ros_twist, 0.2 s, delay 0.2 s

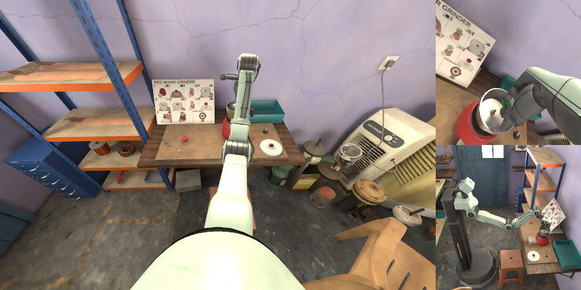R 848 -111 258, 4 -1 -100, 99 -12 5, 8, tips 20 37 148, 21 75 150, 8 53 80, -14 50 71. Base. Head 0 46. Camera 111 0 665, 69 0 -72, 0 -100 0

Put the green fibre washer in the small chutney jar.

twist: {linear: {x: -0.001, y: -0.001, z: -0.087}, angular: {x: 0.00, y: 0.00, z: 0.00}}
gripper: {position: 0.000}
thumb: {thumb_x: 0.000, thumb_y: 0.000, thumb_z: 0.000}
index: {index_x: 0.000, index_y: 0.000, index_z: 0.000}
middle: {middle_x: 0.000, middle_y: 0.000, middle_z: 0.000}
ring: {ring_x: 0.000, ring_y: 0.000, ring_z: 0.000}
cmd_vel: {linear: {x: 0.000, y: 0.000}, angular: {z: 0.00}}
head: {pan: 0.00, tilt: 0.00}
